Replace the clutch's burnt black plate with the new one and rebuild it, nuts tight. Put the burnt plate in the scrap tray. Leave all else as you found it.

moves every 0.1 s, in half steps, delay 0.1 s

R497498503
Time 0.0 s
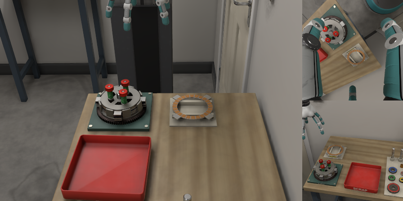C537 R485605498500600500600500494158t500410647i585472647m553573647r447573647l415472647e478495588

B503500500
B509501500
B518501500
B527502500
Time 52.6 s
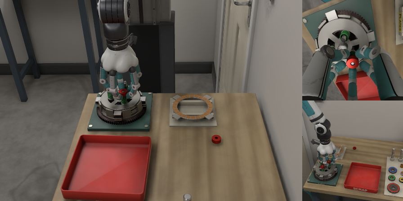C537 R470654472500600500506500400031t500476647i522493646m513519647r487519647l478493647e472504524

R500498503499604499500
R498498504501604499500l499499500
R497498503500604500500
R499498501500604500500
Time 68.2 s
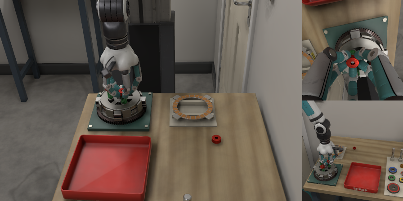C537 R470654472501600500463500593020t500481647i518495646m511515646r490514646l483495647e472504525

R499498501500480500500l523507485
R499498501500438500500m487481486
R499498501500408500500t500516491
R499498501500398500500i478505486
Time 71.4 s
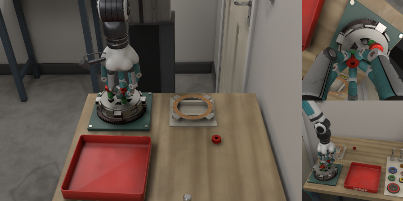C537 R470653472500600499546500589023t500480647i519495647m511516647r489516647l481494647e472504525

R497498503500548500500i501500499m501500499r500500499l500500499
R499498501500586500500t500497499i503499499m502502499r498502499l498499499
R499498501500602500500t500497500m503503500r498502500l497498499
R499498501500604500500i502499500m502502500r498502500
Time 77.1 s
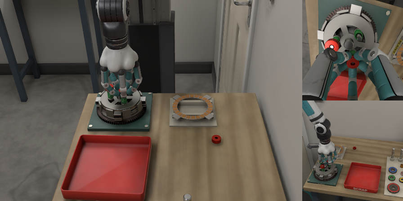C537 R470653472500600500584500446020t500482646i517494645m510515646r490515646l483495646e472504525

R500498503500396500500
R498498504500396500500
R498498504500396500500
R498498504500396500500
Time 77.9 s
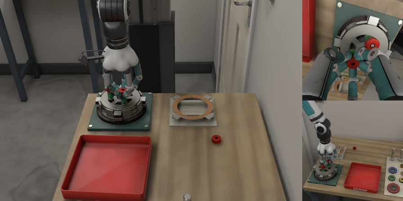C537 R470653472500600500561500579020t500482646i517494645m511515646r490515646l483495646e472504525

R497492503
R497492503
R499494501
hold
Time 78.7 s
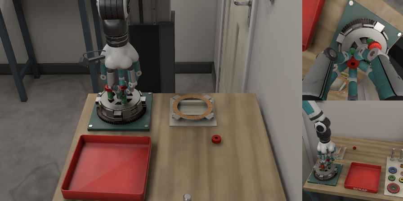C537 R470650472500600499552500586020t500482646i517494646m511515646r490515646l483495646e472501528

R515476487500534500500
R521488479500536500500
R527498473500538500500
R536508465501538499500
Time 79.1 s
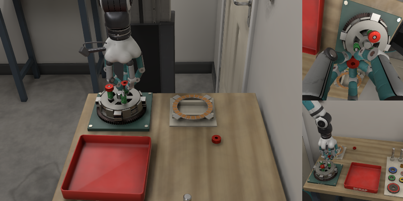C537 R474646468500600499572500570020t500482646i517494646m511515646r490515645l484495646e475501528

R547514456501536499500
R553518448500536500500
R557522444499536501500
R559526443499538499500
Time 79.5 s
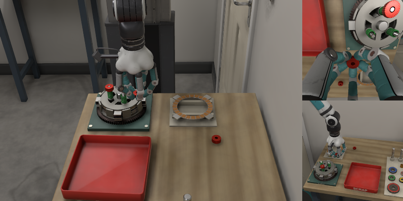C537 R484650457500600500589500546020t500482646i517494646m511515646r490515645l484495646e481509520

R559526445499538499500
R557526444499536499500
R559524443499536499500
R559524443499538499500
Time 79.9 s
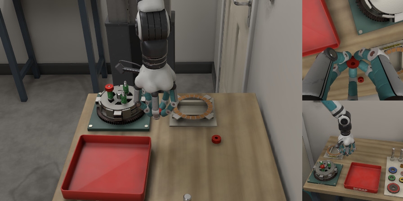C537 R498656444500600500598500520020t500482646i517494646m511515646r490515645l484495646e487520511

R559526445500538500500
R556524448500536500500
R550522451497536500500
R541518461497536500500
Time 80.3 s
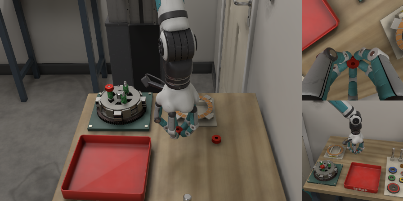C537 R509661433500600501600500495020t500482646i517494646m511515646r490515645l484495646e492530506

R530514471499538499500
R524518476499538499500i480509487l519504488
R521526481499536499500
R512534489499534499500
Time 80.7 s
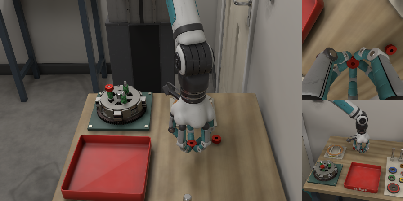C537 R518667424500600500593500463020t500482646i518494646m511515646r490515645l484495646e497542502

R503538497500528500500
R499532501500516500500
R497520503499506499500t500511494i485507491m492485491r509488492l515504492
R497508503t500504498i495502497m497495497r503496497l505501497
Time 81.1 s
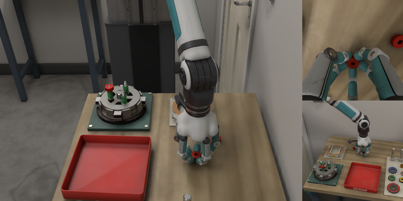C537 R519675423500600500585500448020t500482646i518495646m511515646r490515646l484494646e498548500

Rt500499500i501500500m500501500r500501500l499500500
R499498501
Rt500499500m501500500r500501500
R497498503500498500500i500500499m501500500r499500500l500500499
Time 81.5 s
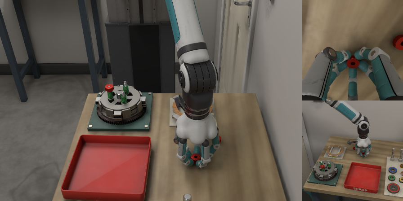C537 R519675423501600500585499447024t500481647i520494646m512517646r489516646l482494646e498548500

Rt500497499i502499499m502502499r498502499l498499499
Ri503499499l497499499
Rr499502500l497499500
Ri501500501l498499501
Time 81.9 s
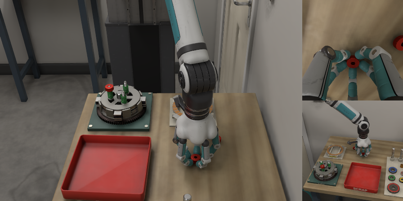C537 R519675423500600500586500448028t500478646i521493645m513518645r487518645l480493645e498548500

Rt500499501i500500501m500500501r499501501l498499501
R499494501500502500500t500499501i500500501m500500501
R499480501500510500500
R497464503500520500500t500499500
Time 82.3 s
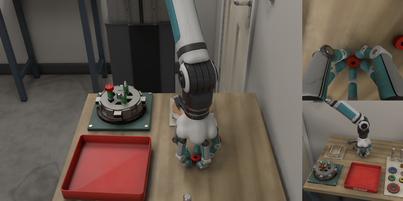C537 R519675423500600500585500447031t500477647i522493646m514519646r487519646l478493646e498548500

R492456509500528500500m500501500
R486458515500534500500
R476466521500538500500
R467474529500538500500
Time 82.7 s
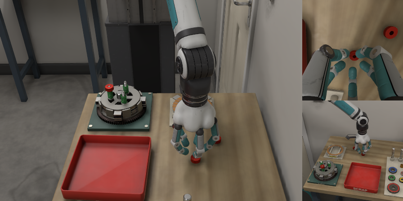C537 R517666425500600500570500429031t500476646i522493646m514519646r487519646l478493646e497540502

R458476540500538500500
R449474548500538500500
R438472557500538500500
R433468563501538499500
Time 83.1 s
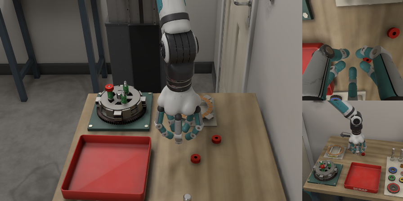C537 R505660436500600499543499410032t500476646i522493646m514520646r487519646l478492646e490526508

R428468564501538499500
R428468564501536501500
R430468565501536501500
R430468565500538500500
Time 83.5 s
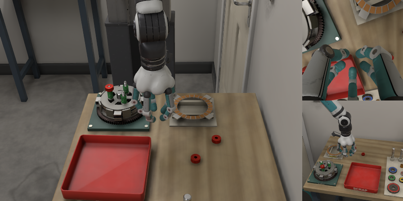C537 R490654450500600499516499401032t500476646i522493646m514520646r487519646l478492646e482513516

R428470567500538500500
R428472567503536500500
R428480567503536500500
R428488567500538500500
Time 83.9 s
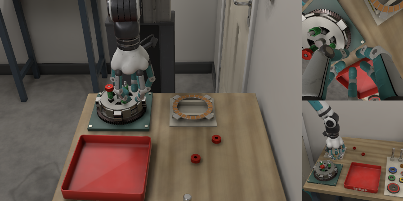C537 R477648463501600500491500400032t500476646i522493646m514520646r487519646l478492646e476505523

R430494565500538500500
R434498561501536501500
R449500545501532501500
R466500531501524501500
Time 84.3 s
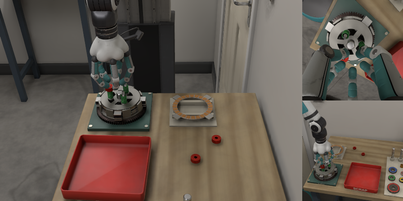C537 R461648477501600499460500408032t500476646i522493646m514520646r487519646l478492646e468499532

R483500517500512500500
R495498507500504500500
hold
hold
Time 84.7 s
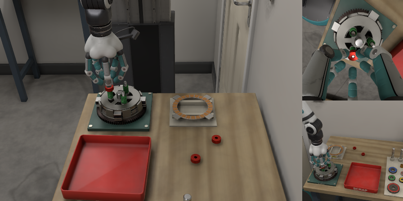C537 R459648479500600500455500411032t500476646i522493646m514520646r487519646l478492646e467498533

R499514501500510500500
R499528501500518500500
R499530501500520500500
R499524501500526500500
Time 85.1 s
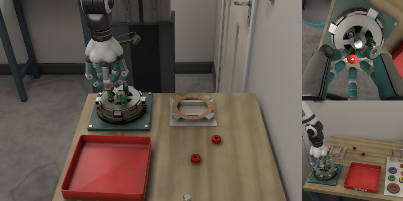C537 R459652479500600500447500415032t500476646i522493646m514520646r487519646l478492646e467500530

R500514503500552500500
R500504503500578500500
R499498501500588500500
R499498501500590500500
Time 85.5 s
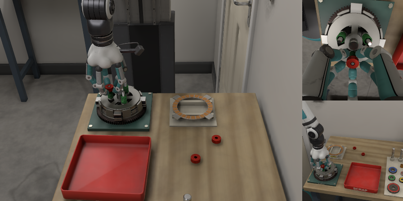C537 R459654479500600500411500454032t500476646i522493646m514520646r487519646l478492646e466502527

R500498503500590500500
R500498503500590500500
R499498501500592500500
R499498501500584500500t500501500i499500500m500499500r500499500
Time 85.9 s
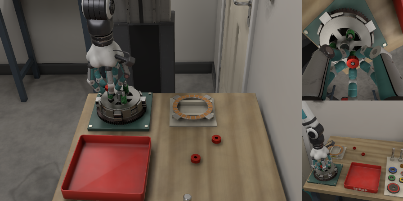C537 R459654479500600500402500522032t500476646i522493646m514520646r487519646l478492646e466502527

R497500503500552500500t500505500i496501500m498496500r502497500l503501500
hold
R500498503t500505500i496501500m497496500r502497500l504501500
Rt500499500i496501500m497496500r502497500l504501500
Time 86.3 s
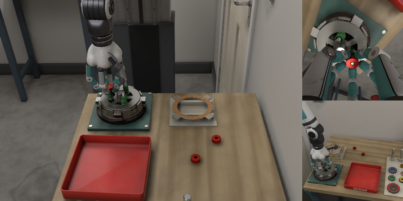C537 R459655479500600500410500544025t500480647i519494647m512516647r488516646l480493646e466502527

Rt500499500i498501500m497496500r503497500l504501500
Ri501500500m500500499r500501500l501501500
Rt500507497i491503495m495493495r505494496l507503496
Rt500513494i483505490m490486490r509487491l515505491
R499498501499492501500
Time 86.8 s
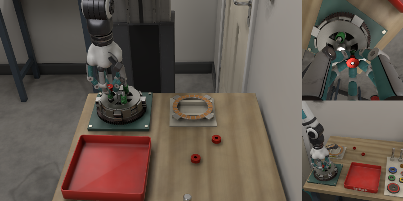C537 R459654479500600500410500543023t500480646i519494647m512516647r489516646l482494646e466502527

R499498501497456500500
R499498501499418499500r509488492
R499498501500400500500r511489492l513507492
R500498503500396500500t500512494i481502490m493482490r515489490l515511490
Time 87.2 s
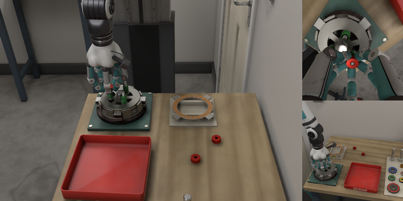C537 R459655479500600500401500512020t500482646i518497646m508516646r487513646l484491646e466502527

R500498503500396500500t500514492i479501488m493479488r517488488l517513488
R499498501500396500500t500515492i478501488m493478487r518487487
R499498501500394500500l517513488
R499498501500394500500t500514492i479501488m493479487r517487488l516513488
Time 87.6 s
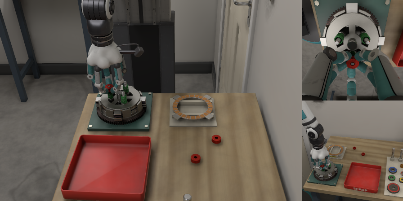C537 R459655479500600500428500431020t500482646i518496646m508516646r488513645l484493645e466502527

R499498501500396500500t500510495i484500492m496483491r514492492l511511492
R500498503500396500500m496483491
R500498503500396500500l511510493
R500498503500396500500t500512493i481502489m493482489r513489490l513509491
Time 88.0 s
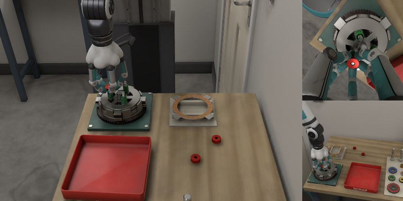C537 R459655479500600500489500401020t500482646i518495646m510515646r490514646l483495645e466502527

R500498503500396500500t500514492i478504487m490480487r514486488l517508489
R500498503500396500500t500515492i477504486m489479486r514485488l518507489
R500498503500396500500l518506489
R500498503499396499500i477505486
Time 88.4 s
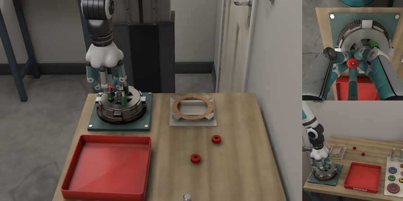C537 R459655479500600500563500422020t500482646i518494646m511515646r490515645l483497645e466502527

R500498503499396499500
R498498504499396501500
R498498504499396501500
R498498504500396500500t500515491m488480486l518505489
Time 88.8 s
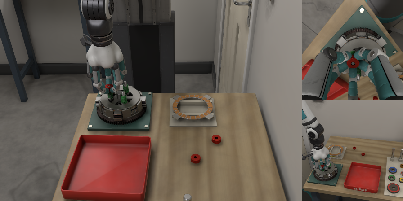C537 R459655479500600500600500500020t500482646i518494646m511514646r491514645l483496645e466502527

R498498504500398500500
R498498504500398500500
R498498504499400499500t500512493i482504489m490484489r511488491l514503492
R498498504499434499500t500505498i493502497m496493497r505495497l506501498
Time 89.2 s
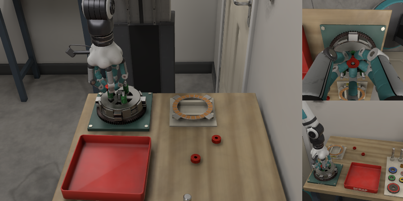C537 R459654479500600500571500570020t500482646i518494646m511514646r491514645l483496645e466502527

R497498503t500499500i500500501m501500500r500501500l500501500
R497498503500496500500i500499500m501500500r500501500l499500500
R497498503500504500500i500499499m501500499
R497498503500540500500t500500499i500499499m501500499r500501499l500500499
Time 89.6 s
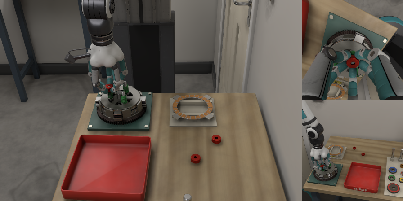C537 R459654479500600500555500583023t500480647i520494647m512516647r489516646l482495646e466502527

R499498501500582500500t500498499i502499499m501502499r499502499l498500499
R499498501500600500500m501502500
R499498501500602500500t500498500i502500500
R499498501500604500500
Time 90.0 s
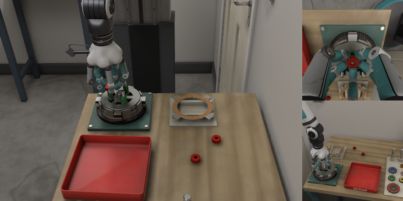C537 R459654479500600500593500537027t500478646i521493646m513517646r488518645l480495645e466502527

R500498503500604500500
R500500503500604500500m501501501r499501501l499499501
R499500501500604500500l499498501
R499498501500604500500r498501501
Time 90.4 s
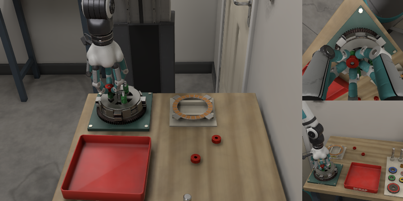C537 R459654479500600500595500469028t500478646i521493646m513518646r488518645l479495645e466502527

R499498501500604500500t500499501m500501500
R500498503500604500500l499499501
R500498503499604499500
R499498501499604499500
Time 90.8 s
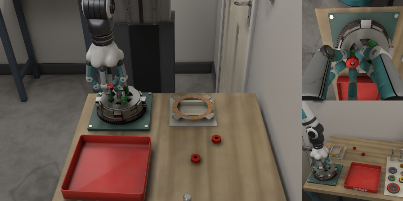C537 R459654479500600500544500410030t500477647i521493646m514519647r486519646l479493646e467502527

R497498503500604500500
R497498503500604500500
R499500501500604500500
R499500501500604500500
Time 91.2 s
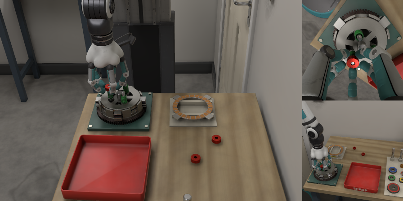C537 R459654479500600500458500409031t500477647i521493646m514519647r486519646l478493647e466502527

R500498503500604500500
R500498503499604499500
R499498501499604499500
R499498501500604500500
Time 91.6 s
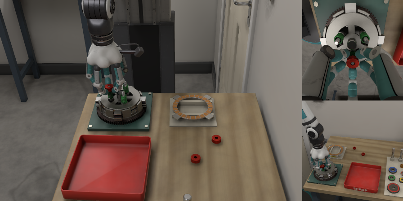C537 R459654479500600500406500467031t500477647i521493646m514519647r486519646l478493647e466502528

R499498501500604500500
R500498503500604500500
R500498503500604500500
R499498501500604500500
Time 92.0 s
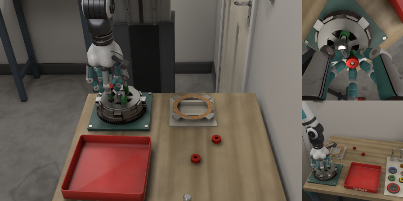C537 R459654479500600500410500544031t500477647i521493646m514519647r486519646l478493647e467502528

R499500501499604499500
R499500501499604499500t500501500
R498498504500576500500t500504500i497501501m498497500r502498501l504501500
R500498503500532500500t500505500i496501501m497496500r502497501l505502500
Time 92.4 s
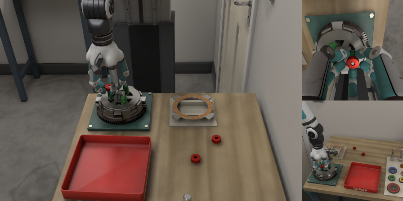C537 R459654479500600500460501592031t500477647i521493646m514519647r486519646l478493647e466502527

Rt500505500i495501500m497496500r503496500l505502500
R499498501t500506500i494502500m497496500r503495500l505502500
Rt500500499i499500499m500499499r504495499
Rt500505497i493502496m496494496r504495496l507502496
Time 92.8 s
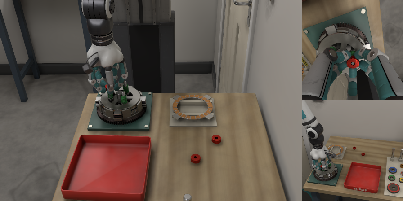C537 R459654479500600500473500596023t500481648i519494648m512516647r488516647l482494647e466502528

Rt500511494i485505491m491487491r509488491l515505491
Rt500513493i482506489m489485490r510487490l517506489
Ri483506490m490486491
R497498503500472500500l515505491
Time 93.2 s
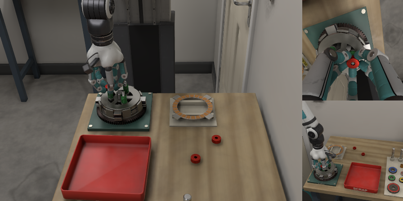C537 R459654479500600500473500596021t500482646i518494647m511515646r489515646l483495647e466502527

R497498503500430500500t500511494
R497496503500404500500t500512493i483505490m490485490r511487490l517505490
R499498501500396500500t500514493i480506489m489483489r512485489l519506488
R499498501500394500500t500516491i477507486m487481487r514483487l522508486
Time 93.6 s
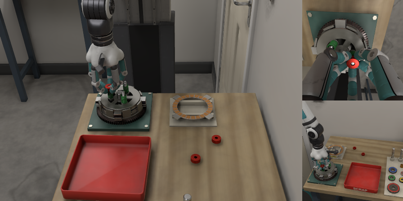C537 R459654479500600500427500569020t500482646i518495646m511515646r489514646l483494646e466502527

R499496501500396500500
R499498501500396500500
R499498501499396499500
R499498501499396499500
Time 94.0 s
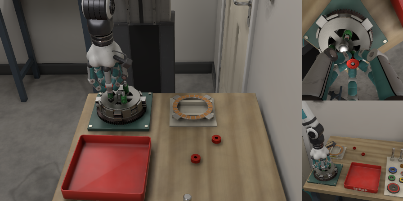C537 R459654479500600500400500495020t500483646i517495646m511515646r489514646l483495646e466502527

R499498501499396501500
R499498501499396501500
R499498501500396500500
R499498501500396500500
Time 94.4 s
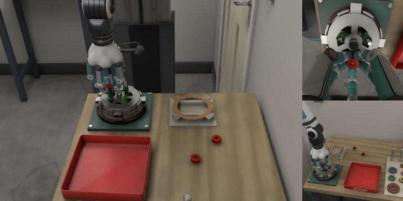C537 R459654479500600500426500433020t500483646i517495646m510515646r489514646l483495646e466502527

R499498501500396500500
R499498501500396500500
R499498501500396500500
R499498501500396500500
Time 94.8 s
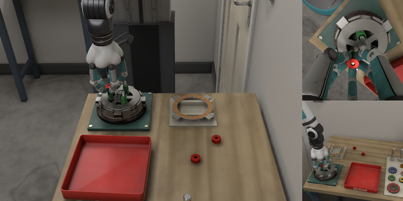C537 R459654479500600500496500400020t500483646i517495647m511515646r489514646l483495646e466502527

R499498501500396500500
R500498503500396500500
R500498503500398500500
R500498503500398500500i478506486m488480486r515483486
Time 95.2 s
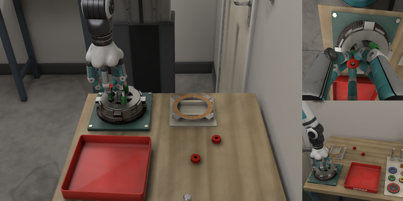C537 R459654479500600500575500434020t500483646i517495646m511515646r489514646l483495646e466502527

R500498503499396499500
R500498503499396499500
R500498503499396501500
R500498503499396501500
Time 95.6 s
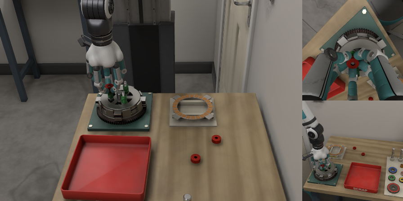C537 R459654479501600500600499497020t500483646i517494646m511515646r489515646l483495646e466502527

R500498503500396500500
R500498503500396500500
R500498503500412500500t500510495i486505493m492488493r509489493l514505492
R500498503500452500500t500502499i497501499m499498499r502498499l502501499
